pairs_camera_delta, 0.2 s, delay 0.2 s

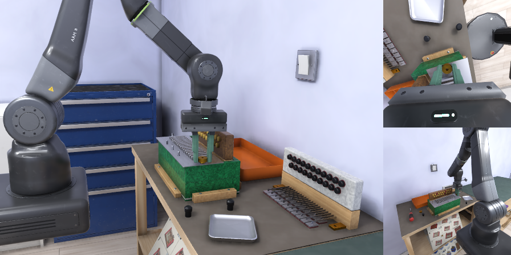R 28 76 865, -2 97 23, -99 1 -11, 24. Base. Camera 387, 1 -97 -23

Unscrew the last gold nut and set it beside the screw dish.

position x=+0 y=+0 z=-1 rotation rx=+0.8 ry=-53.2 rz=-12.5 grip=-24
